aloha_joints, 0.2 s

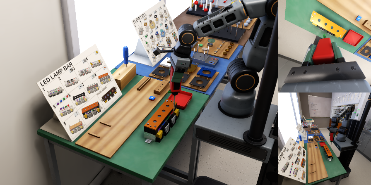R joints -27 -20 138 3 50 -12, 305 131 285, 16 12 -98, 61 -79 0, 42. Torso joints 586. Base. Camera -155 1264 1029, 40 -72 -56, -87 -48 0
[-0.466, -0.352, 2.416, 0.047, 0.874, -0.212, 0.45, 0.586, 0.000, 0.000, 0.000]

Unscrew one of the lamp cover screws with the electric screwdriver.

[-0.320, -0.319, 2.392, 0.043, 0.865, -0.192, 0.34, 0.586, 0.000, 0.000, 0.000]
